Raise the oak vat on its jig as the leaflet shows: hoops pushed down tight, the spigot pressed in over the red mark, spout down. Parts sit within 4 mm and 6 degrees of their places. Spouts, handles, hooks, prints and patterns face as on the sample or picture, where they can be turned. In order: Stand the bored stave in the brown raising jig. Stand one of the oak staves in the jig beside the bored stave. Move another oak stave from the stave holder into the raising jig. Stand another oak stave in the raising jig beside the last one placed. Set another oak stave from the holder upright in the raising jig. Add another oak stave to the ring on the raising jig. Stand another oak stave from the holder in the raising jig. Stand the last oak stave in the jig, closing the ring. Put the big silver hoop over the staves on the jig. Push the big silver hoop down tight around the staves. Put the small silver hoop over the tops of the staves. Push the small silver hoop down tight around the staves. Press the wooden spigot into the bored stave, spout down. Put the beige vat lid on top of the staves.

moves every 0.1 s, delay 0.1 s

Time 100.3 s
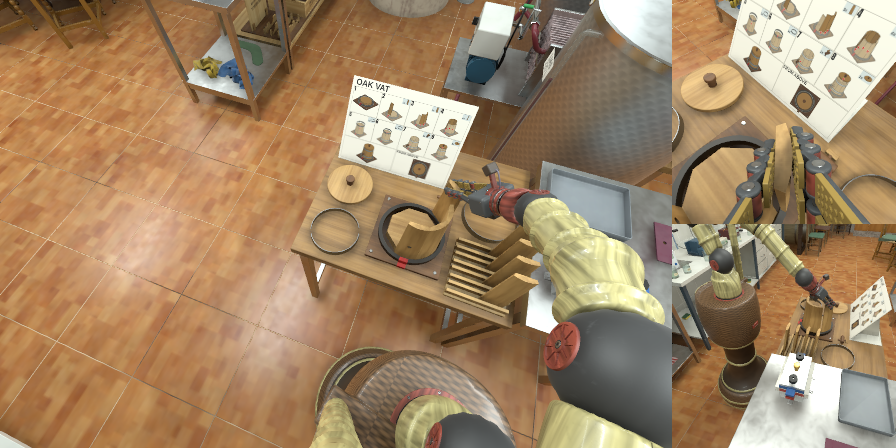C564 R581690367474572564589492544014e560578247

R492501494
R495502496
R499505498
R501508499
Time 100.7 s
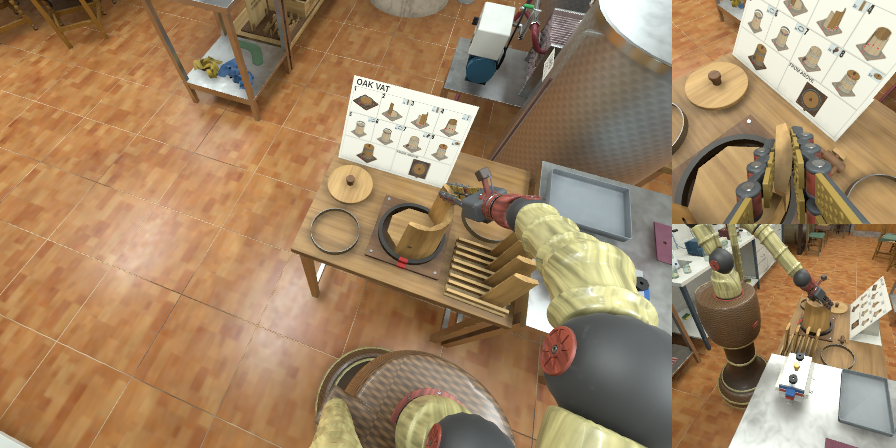C564 R579692366475572565589492544014e560578248

R501510499
R500509498
R500507498
R500504498
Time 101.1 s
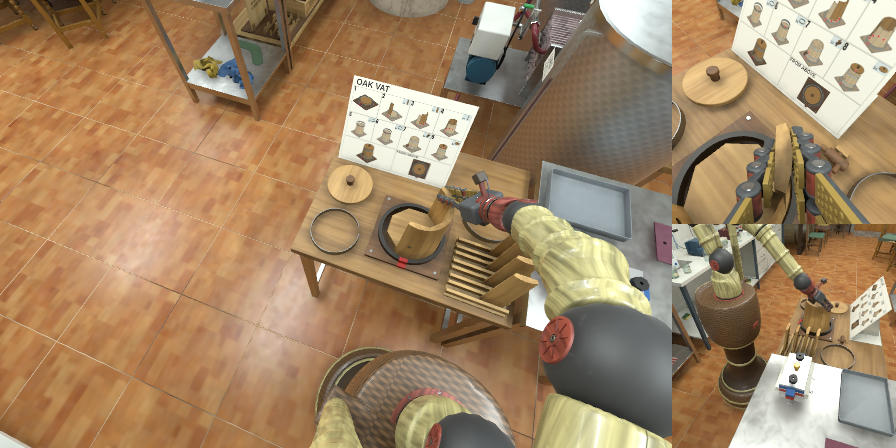C564 R579697366475572564589492544014e561579249

R500502498
hold
hold
R500499498500500501513
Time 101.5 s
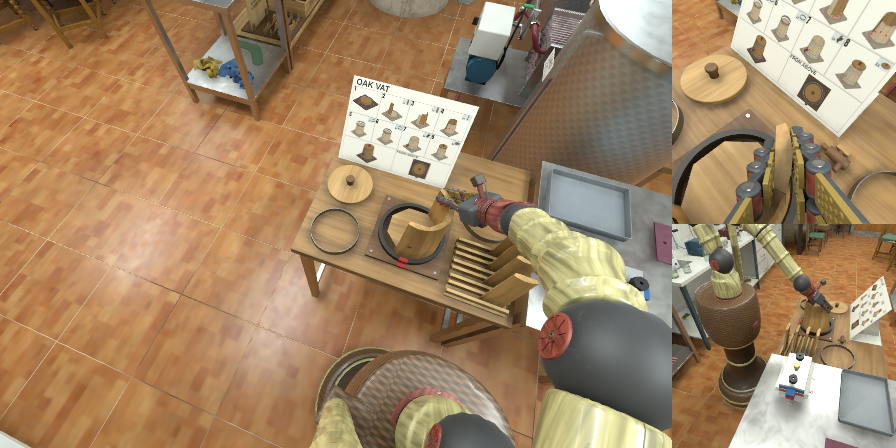C564 R579698366475572564589492544014e561579250

hold
hold
hold
hold
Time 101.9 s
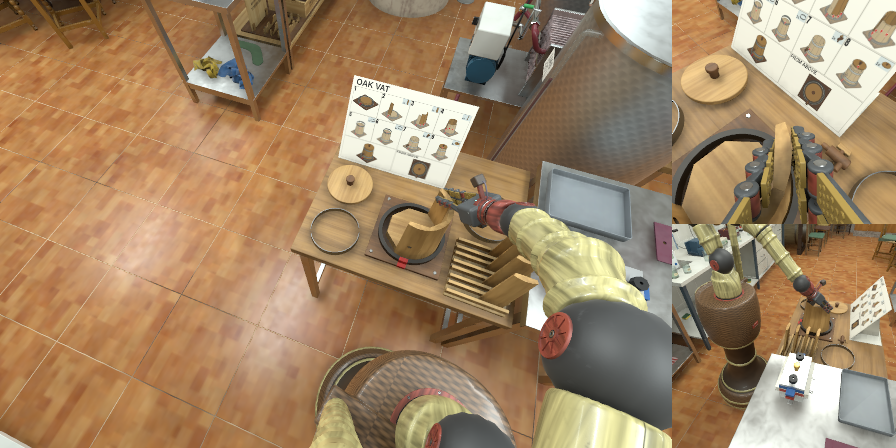C564 R579698366474572564589492544022e562579250

R501498499
hold
hold
R499486498
R499473497500501500504
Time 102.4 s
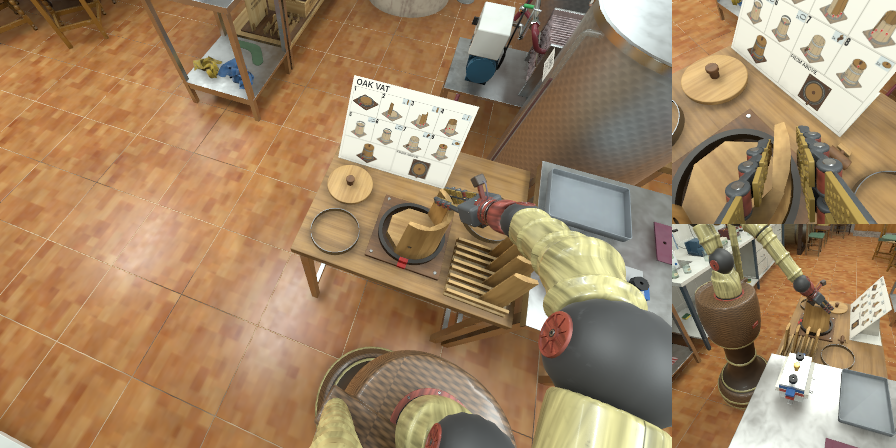C564 R579698366474572564589493544027e561578250

R501463496500503499500
R504464494500506500500
R509474492500512500500
R514488490500517500500
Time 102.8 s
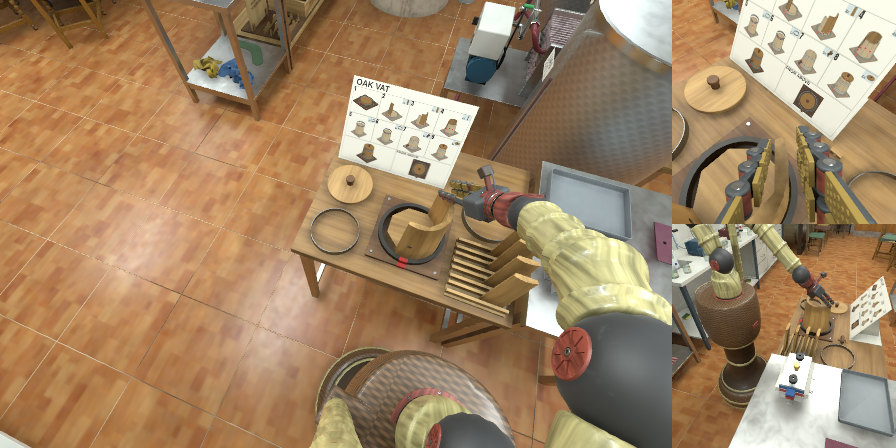C564 R580685365479572566592492538029e558570243

R516497489500519500500
R517498489500519500500
R517499488500520500500
R517499488500520500500
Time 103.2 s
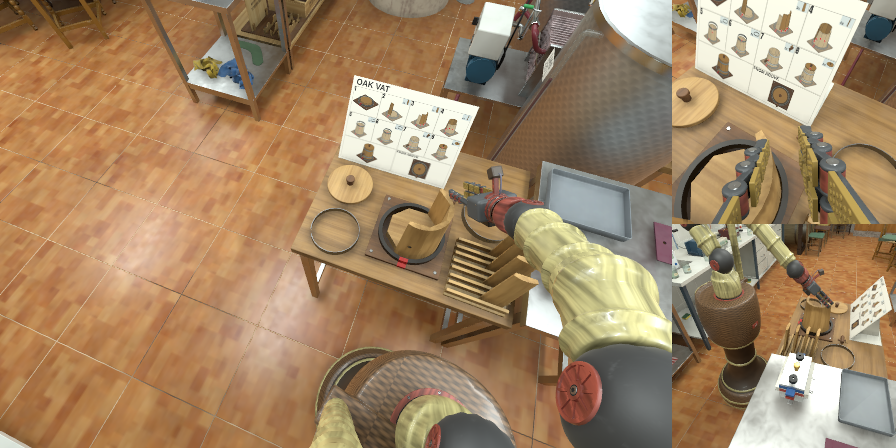C564 R586683361497572569599492512031e554568237

R517499488500520500500
R517498488500519499500
R517498488500519499500
R517498488500520500500
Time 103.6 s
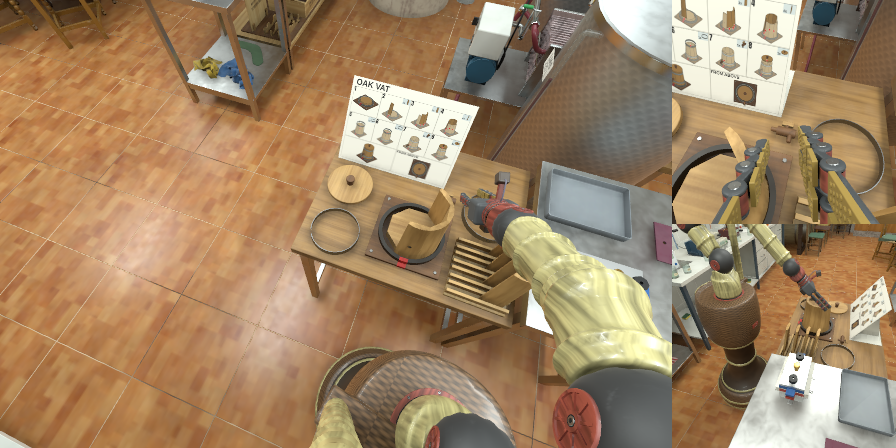C564 R593684356517572567598492484031e552567234

R517499488500520500500e498498502
R517499488499520500500e498499504
R517499487499520500500e499499506
R517497488500520499500
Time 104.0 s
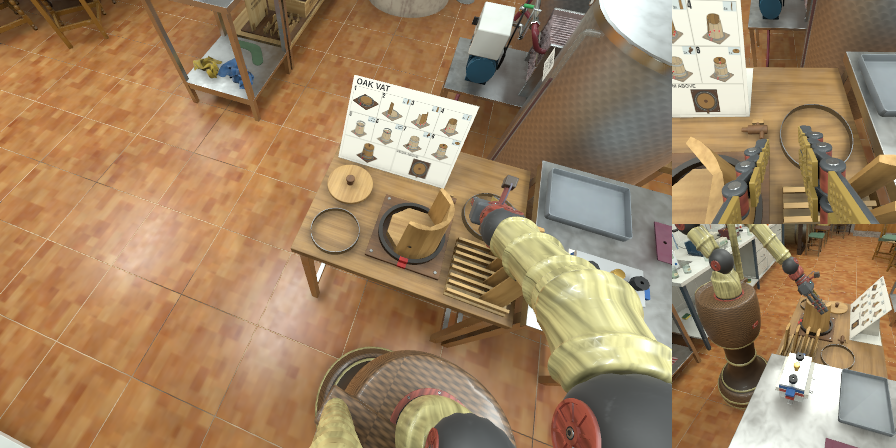C564 R600683352535573559590492456031e551565235

R517499488500519499500
R516498488500519499500
R516498488500520500500
R516498488500520500500
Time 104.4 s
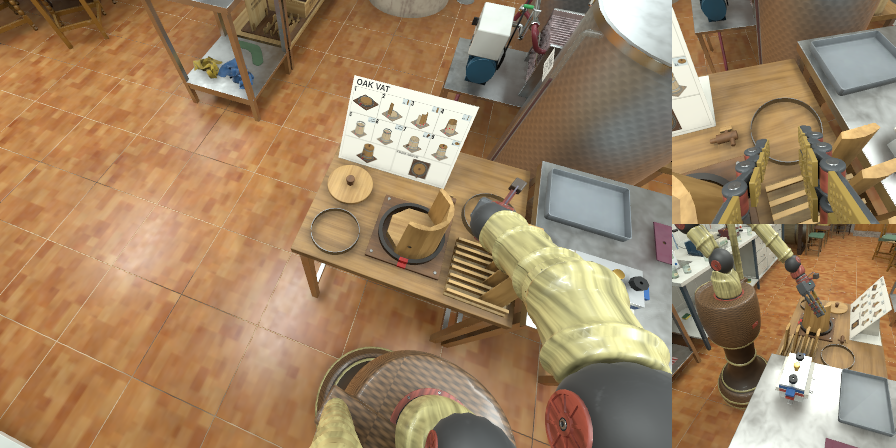C564 R607684347551572547574491433031e551566238

R517499488500520500500
R517499488500520499500
R517498490500519499500
R517498491500519500500
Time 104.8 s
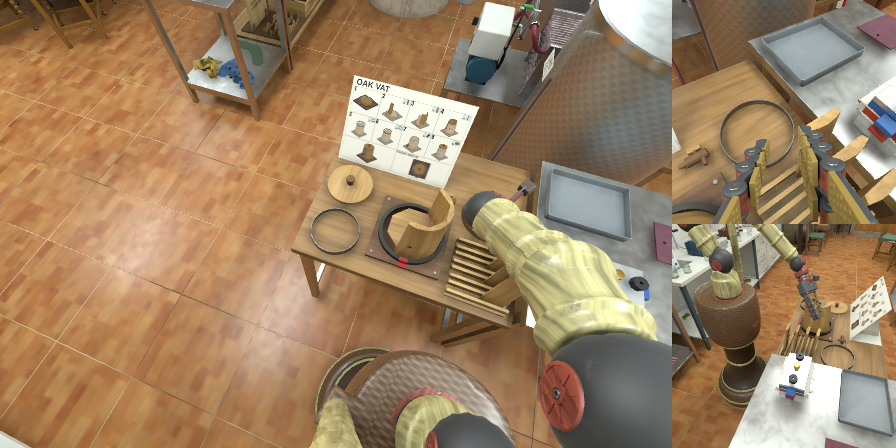C564 R614684342562572530552491415031e552567244

R517498491500520500500
R516499491500520500500
R516498493500520499500
R516498494500520499500
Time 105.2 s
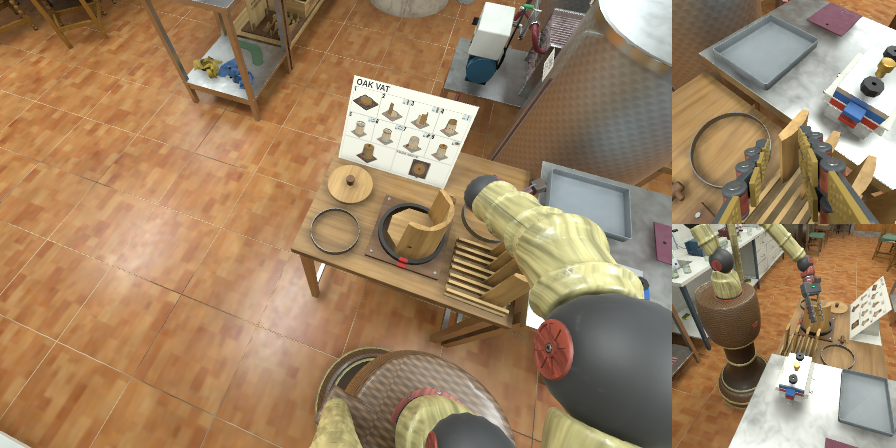C564 R621684339568572511526491404031e555569252

R516499496500519499500
R517499497500519500500
R517499497500519500500
R516498499500520500500
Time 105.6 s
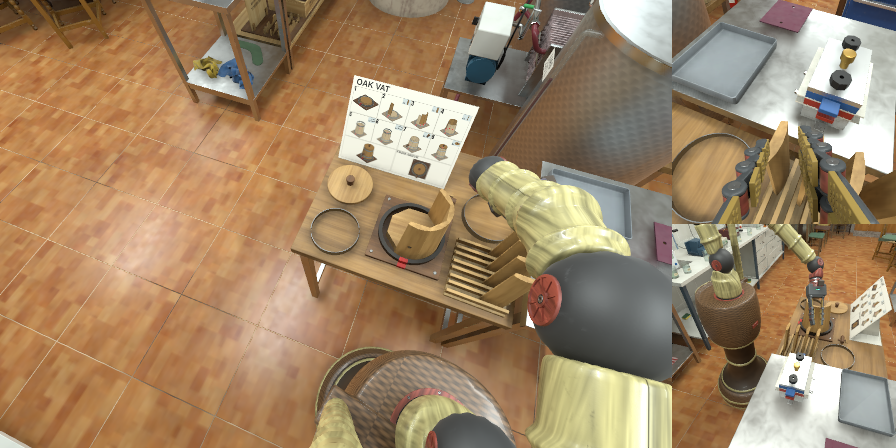C564 R628684338569572491498490400031e559572263

R516498501500519500500
R515498504500518499500
R512498503500514499500
R508499502500510500500
